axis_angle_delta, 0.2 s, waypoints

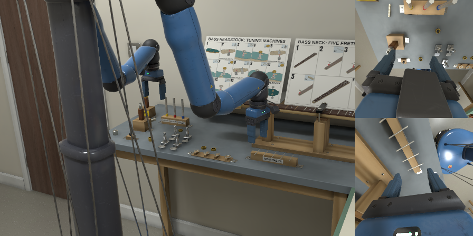R 515 -226 94, -1 1 -100, -100 9 1, 68. L 531 327 178, 0 0 -100, 0 -100 0, 94. Base. Camera -866 -1021 734, 71 62 -33, 64 -77 -6

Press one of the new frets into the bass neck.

right position: -0.1 0.1 -1.0; rotation: -0.04 -0.01 1.00 13.0
left position: 0.0 0.0 0.0
base: 0.0 0.0 0.0
